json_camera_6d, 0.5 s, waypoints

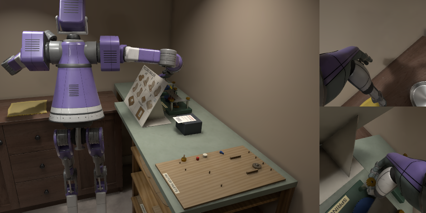R 7 -123 1854, -4 92 39, -64 -33 70, 21, tips 13 30 124, 24 66 125, 7 65 124, -10 40 60. L -724 -310 1865, -4 92 39, 19 39 -90, 96, tips 15 12 123, 21 -106 124, 4 -106 125, -13 -107 122. Base. Camera 725, 4 -92 -39
{"right": {"position": [0.007, -0.123, 1.854], "rotation": [-0.769, 0.223, -0.598, -0.637, -0.326, 0.698], "gripper": 0.021, "thumb": [0.013, 0.030, 0.124], "index": [0.024, 0.066, 0.125], "middle": [0.007, 0.065, 0.124], "ring": [-0.010, 0.040, 0.060]}, "left": {"position": [-0.724, -0.310, 1.865], "rotation": [0.982, -0.036, 0.187, 0.186, 0.394, -0.900], "gripper": 0.096, "thumb": [0.015, 0.012, 0.123], "index": [0.021, -0.106, 0.124], "middle": [0.004, -0.106, 0.125], "ring": [-0.013, -0.107, 0.122]}, "base": [0.000, 0.000, 0.000]}

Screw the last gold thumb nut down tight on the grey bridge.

{"right": {"position": [0.007, -0.124, 1.856], "rotation": [0.007, 0.394, -0.919, -0.999, -0.034, -0.022], "gripper": 0.022, "thumb": [0.014, 0.029, 0.123], "index": [0.024, 0.067, 0.125], "middle": [0.007, 0.065, 0.124], "ring": [-0.010, 0.040, 0.061]}, "left": {"position": [-0.724, -0.311, 1.865], "rotation": [0.982, -0.035, 0.186, 0.185, 0.394, -0.900], "gripper": 0.096, "thumb": [0.015, 0.012, 0.123], "index": [0.021, -0.106, 0.124], "middle": [0.004, -0.106, 0.125], "ring": [-0.013, -0.107, 0.122]}, "base": [0.000, 0.000, 0.000]}
